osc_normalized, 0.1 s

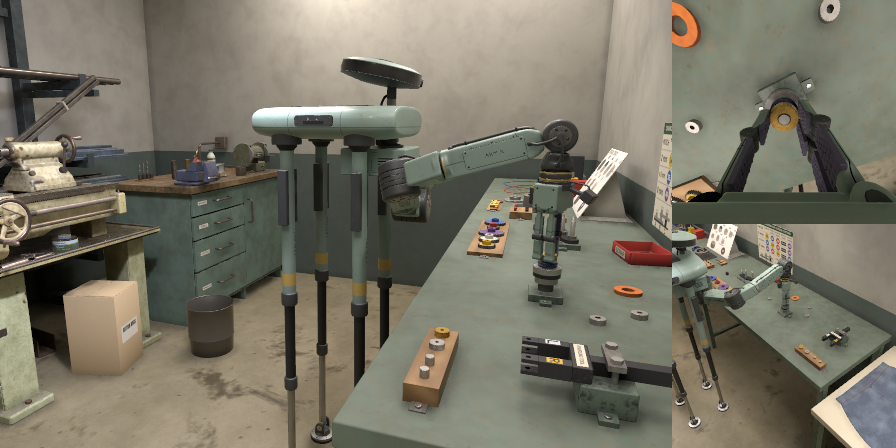R 613 -367 968, 0 0 -100, -45 -89 0, 34. Base. Camera 560 -1507 1241, -36 91 -20, 93 36 0

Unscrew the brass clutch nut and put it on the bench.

[0.000, 0.000, 0.000, 0.000, 0.000, 0.000, 0.18, 0.000, 0.000, 0.000]
